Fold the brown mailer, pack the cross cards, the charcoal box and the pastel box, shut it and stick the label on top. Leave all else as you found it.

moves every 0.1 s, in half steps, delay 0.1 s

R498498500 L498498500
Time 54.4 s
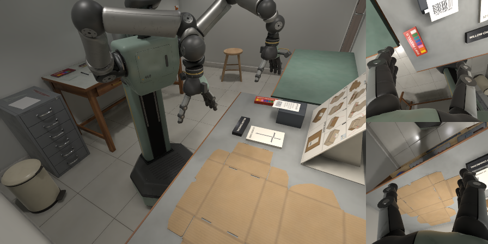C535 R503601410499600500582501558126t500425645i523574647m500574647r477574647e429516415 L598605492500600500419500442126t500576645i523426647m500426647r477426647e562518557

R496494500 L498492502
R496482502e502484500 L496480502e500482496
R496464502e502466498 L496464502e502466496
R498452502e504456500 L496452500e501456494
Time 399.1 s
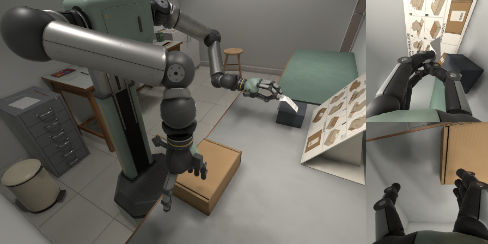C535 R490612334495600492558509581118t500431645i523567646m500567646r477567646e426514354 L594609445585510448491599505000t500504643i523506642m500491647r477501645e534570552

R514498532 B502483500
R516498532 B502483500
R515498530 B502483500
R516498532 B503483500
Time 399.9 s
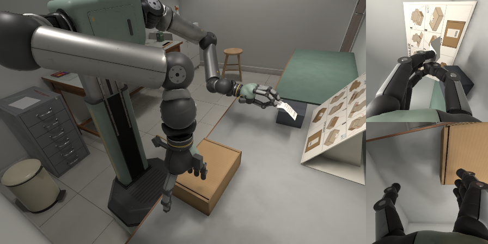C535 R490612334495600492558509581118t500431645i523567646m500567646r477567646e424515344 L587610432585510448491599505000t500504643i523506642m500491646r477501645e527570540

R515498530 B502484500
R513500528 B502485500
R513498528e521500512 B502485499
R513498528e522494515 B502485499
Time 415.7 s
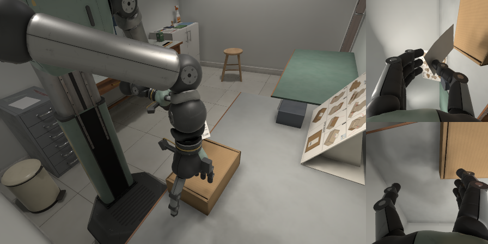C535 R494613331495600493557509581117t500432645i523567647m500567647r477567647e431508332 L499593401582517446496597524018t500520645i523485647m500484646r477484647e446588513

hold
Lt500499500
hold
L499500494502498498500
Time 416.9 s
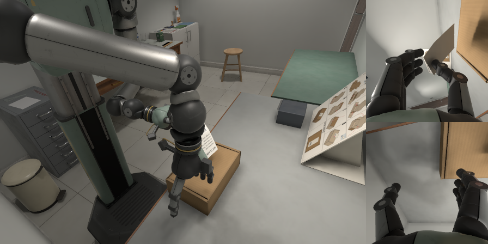C535 R494613331495600493557509581117t500432645i523567647m500567647r477567647e431508332 L501599380592514463502592539017t500519645i523485647m500484646r477484647e430596482

L502518448511490493500
L503518456507494495500e511494435
L500520464e528496451
L501520476e530498467
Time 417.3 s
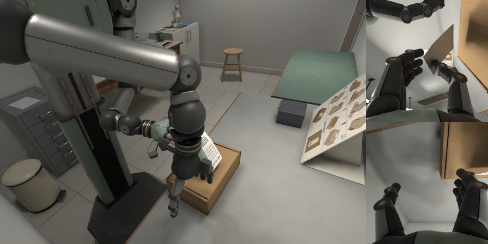C535 R494613331495600493557508581117t500432645i523567647m500567647r477567647e431508332 L502603369595512470504589546017t500518645i523485647m500484646r477484647e427595465

L501512488500500500500e518498480
Lt500501500
hold
hold
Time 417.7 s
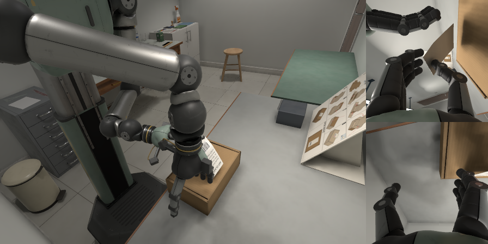C535 R494613331495600493557508581117t500432645i523567647m500567647r477567647e431508332 L502605367595511470504589546017t500518645i523485647m500484646r477484647e431595461

L498498502
hold
L498498502
hold
hold
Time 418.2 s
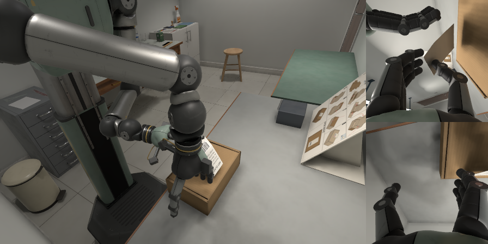C535 R494613331495600493558508581117t500432645i523567647m500567647r477567647e431508332 L502605367595512470503589546017t500519645i523485647m500484646r477484647e431595461

L498510504
L498522504
L493530507504500504500
R500498504 L487530511505500507500
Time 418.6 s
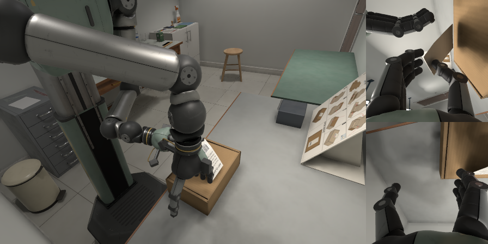C535 R494613331495600493557508581117t500432645i523567647m500567647r477567647e431508332 L501609367595512470503589546017t500519645i523485647m500484646r477484647e430595461

R508500521498500498500 L480532514507500511500
R515504542 L478534516508500515500e499502506
R520506551496500498500 L482534514510500515500e504500502
R521508549496500496500 L488536513510500515500e498500500
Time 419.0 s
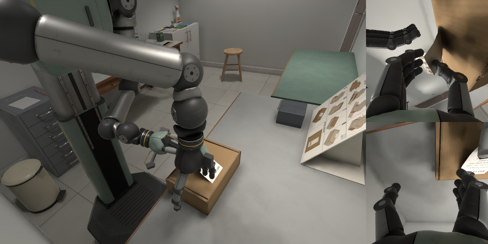C535 R497613336496600492558509581117t500432645i523567647m500567647r477567647e433509334 L497616370593522471495586551017t500519645i523485647m500484646r477484647e428595463

R515514546 L491534509510500515500e502500496
R509520541 L493530505511500513500e507500493
R508524537 L496516502507500509500
R506526535 L498504502
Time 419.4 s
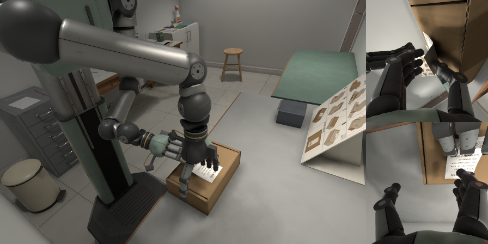C535 R500617346498600491558509581117t500432645i523567647m500567647r477567647e436512340 L496624371590534473487581558017t500519645i523485647m500484646r477484647e429595463

R501516522
R499504508
hold
hold
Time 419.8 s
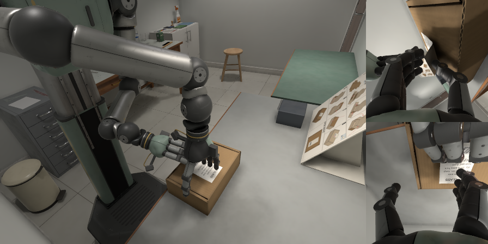C535 R501620349498600491558509581117t500432645i523567647m500567647r477567647e438515343 L496624371590535473486580558018t500519645i523485647m500484646r477484647e429595463

hold
hold
R498496500
R496496498 Lt500499499
